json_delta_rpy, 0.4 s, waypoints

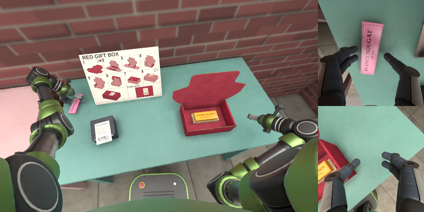R 387 -507 126, 46 -23 -86, -47 -88 -1, 50, tips 0 -34 146, 12 33 147, -12 33 146. L 597 492 28, 3 2 -100, -9 -100 -2, 60, tips 0 39 145, 12 -38 147, -12 -38 146. Base. Camera 100 -2 796, 50 -2 -86, -4 -100 0

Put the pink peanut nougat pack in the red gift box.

{"right": {"position": {"x": 0.3, "y": 0.1, "z": -0.1}, "thumb": {"thumb_x": 0.0, "thumb_y": 0.1, "thumb_z": 0.2}, "index": {"index_x": 0.0, "index_y": -0.8, "index_z": -0.2}, "middle": {"middle_x": 0.0, "middle_y": -0.3, "middle_z": 0.1}}, "left": {"position": {"x": -0.3, "y": -0.3, "z": -14.4}, "rotation": {"roll": -0.8, "pitch": 1.3, "yaw": -0.8}, "thumb": {"thumb_x": 0.0, "thumb_y": -1.9, "thumb_z": 0.0}, "index": {"index_x": 0.0, "index_y": 1.9, "index_z": -0.1}, "middle": {"middle_x": 0.0, "middle_y": 2.0, "middle_z": -0.1}}, "base": {"forward": 0.4, "left": -0.1, "turn_left": 0.0}}
